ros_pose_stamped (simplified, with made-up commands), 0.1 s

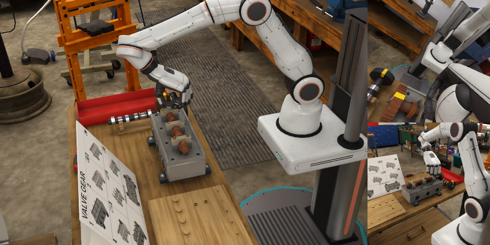R 516 -91 152, 1 1 -100, -99 16 -1, 0, tips 25 54 154, 26 79 157, 9 62 102, -14 57 91, -31 56 82. Base. Camera 759 1172 958, -17 -81 -56, -97 24 -5
pose: {position: {x: 0.5160, y: -0.0911, z: 0.1517}, orientation: {x: -0.649, y: 0.761, z: 0.001, w: 0.008}}
gripper: {position: 0.0000}
thumb: {thumb_x: 0.0245, thumb_y: 0.0538, thumb_z: 0.1543}
index: {index_x: 0.0261, index_y: 0.0786, index_z: 0.1567}
middle: {middle_x: 0.0090, middle_y: 0.0620, middle_z: 0.1019}
ring: {ring_x: -0.0140, ring_y: 0.0573, ring_z: 0.0905}
little: {little_x: -0.0305, little_y: 0.0562, little_z: 0.0818}
base: {forward: 0.0000, left: 0.0000, turn_left: 0.000}

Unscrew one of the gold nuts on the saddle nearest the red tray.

pose: {position: {x: 0.5140, y: -0.0914, z: 0.1510}, orientation: {x: -0.807, y: 0.591, z: 0.000, w: 0.002}}
thumb: {thumb_x: 0.0245, thumb_y: 0.0582, thumb_z: 0.1525}
index: {index_x: 0.0270, index_y: 0.0725, index_z: 0.1547}
middle: {middle_x: 0.0090, middle_y: 0.0620, middle_z: 0.0979}
ring: {ring_x: -0.0140, ring_y: 0.0578, ring_z: 0.0866}
little: {little_x: -0.0300, little_y: 0.0572, little_z: 0.0788}
